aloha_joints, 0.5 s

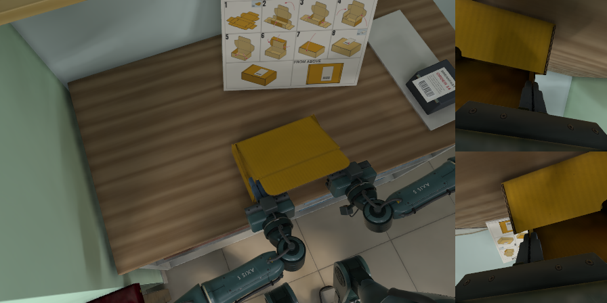R joints 75 30 -106 122 -2 -92 105, 495 -76 921, 93 0 -36, 1 100 3, 2. L joints 58 46 -89 129 -10 -84 92, 489 145 925, 93 1 -36, -2 100 -2, 1. Torso joints 370. Base. Camera 305 291 1793, 31 -12 -94, -35 -94 0
[1.017, 0.807, -1.551, 2.258, -0.171, -1.459, 1.602, 0.01, 1.304, 0.526, -1.848, 2.134, -0.037, -1.601, 1.840, 0.02, 0.370, 0.000, 0.000, 0.000]

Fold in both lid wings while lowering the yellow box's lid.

[1.014, 0.799, -1.552, 2.245, -0.173, -1.474, 1.606, 0.00, 1.313, 0.530, -1.846, 2.214, -0.015, -1.660, 1.840, 0.13, 0.371, 0.000, 0.000, 0.000]
